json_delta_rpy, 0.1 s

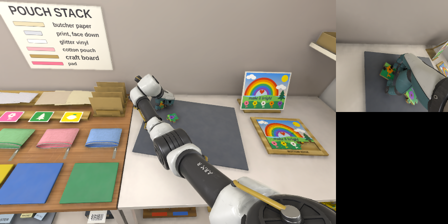R 638 -435 5, 0 0 -100, 18 -98 0, 23, tips 17 20 107, 16 73 108, 7 44 67, -10 40 59, -21 40 54. Base. Head -35 38. Camera 109 -54 579, 58 -45 -68, -58 -81 5

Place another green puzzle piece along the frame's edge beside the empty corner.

{"arm": {"grip": 0.25, "thumb": {"thumb_x": -0.5, "thumb_y": -3.0, "thumb_z": 0.5}, "index": {"index_x": -0.1, "index_y": 3.1, "index_z": 0.6}}}
